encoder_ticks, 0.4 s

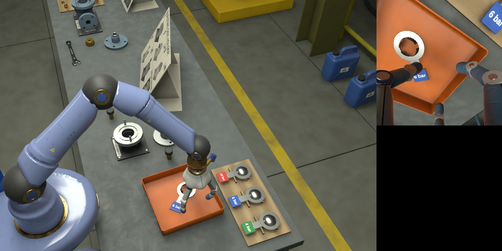R joints -17 46 -30 97 30 46 58, 549 -43 80, -1 0 -100, 8 -100 0, 84, tips 0 -39 147, 34 20 147, -61 36 147. Torso joints 562. Base. Camera 284 -742 1222, 22 65 -73, 95 -32 0
1857,2570,1702,3149,2391,2575,2705,84,0,-39,147,34,20,147,-61,36,147,562,0,0,2048

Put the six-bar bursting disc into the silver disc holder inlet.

1915,2743,1654,2816,2438,2747,2989,84,0,-40,146,34,20,147,-61,35,146,562,0,0,2048
